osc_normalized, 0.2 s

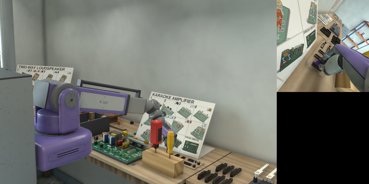R 646 -87 43, 0 0 -100, 2 -100 0, 0, tips 15 43 122, 23 55 121, 5 54 123, -8 30 72, -16 30 62. Base. Camera -558 -982 646, 72 67 -21, 69 -73 3

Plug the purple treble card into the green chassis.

[0.000, 0.000, 0.000, 0.000, 0.000, 0.000, 1.00, -0.008, -0.004, 0.003, 0.000, 0.000, 0.000, 0.000, 0.000, 0.000, 0.001, -0.005, -0.017, -0.002, 0.001, -0.014, 0.000, 0.000, 0.000]
